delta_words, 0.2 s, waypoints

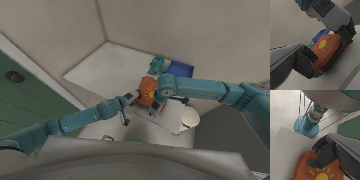R 137 490 201, 38 85 37, -61 53 -59, 35, tips 15 22 124, 21 72 125, 4 72 125. L 7 490 253, 22 94 26, -60 33 -72, 36, tips 15 -22 125, 21 -72 125, 4 -73 125. Base. Head 5 56. Camera 1402, 0 83 56, 100 0 0

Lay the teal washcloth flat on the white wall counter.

R left 10 up 15 near 15 tipaway 0 open 1t500500500i500499500m500500500 L left 10 up 15 near 15 tipnear 5 tipleft 4 open 1t500500500i500500500m500500500 B500500500 E500500
